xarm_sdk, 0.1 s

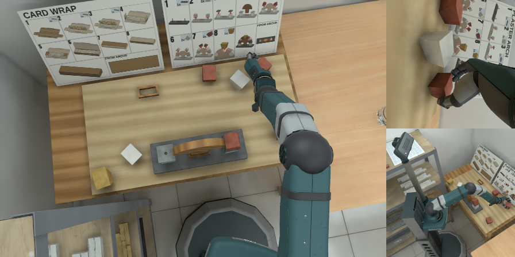R 751 213 54, 64 -33 -70, 46 89 0, 57, tips 16 11 124, 21 83 125, 4 83 125. Base. Camera 216 297 1087, 21 7 -98, 35 -94 1
arm.set_servo_cartesian([750.9, 212.9, 54.3, 179.8, 45.8, 152.2])
arm.set_gripper_position(508)
arm.move_thumb(15.6, 10.6, 124.4)
arm.move_index(21.2, 82.8, 125.3)
arm.move_middle(4.3, 83.2, 125.3)
base.move(0.0, 0.0, 0.0)

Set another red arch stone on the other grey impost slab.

arm.set_servo_cartesian([749.7, 213.6, 42.2, 179.8, 45.9, 152.1])
arm.set_gripper_position(438)
arm.move_thumb(15.6, 14.6, 124.4)
arm.move_index(21.2, 77.8, 125.3)
arm.move_middle(4.3, 78.2, 125.2)
base.move(-0.2, 0.0, 0.0)
